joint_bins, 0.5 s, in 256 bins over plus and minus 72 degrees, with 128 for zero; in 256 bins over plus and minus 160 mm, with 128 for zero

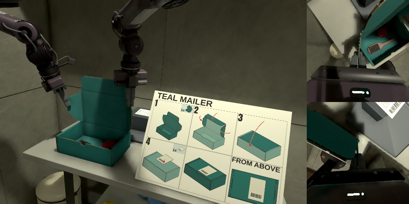R joints 98 22 -112 71 -72 11 -80, 594 -144 204, 5 1 -100, 63 -78 3, 2. L joints 95 38 -114 94 -48 -6 -73, 571 120 165, 31 -21 -93, -63 -78 -3, 2. Torso joints 840. Base. Camera -56 -432 454, 91 28 -32, 31 -95 7

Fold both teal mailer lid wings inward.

128 130 130 136 129 122 170 1 123 121 134 135 117 106 174 1 128 128 128 128
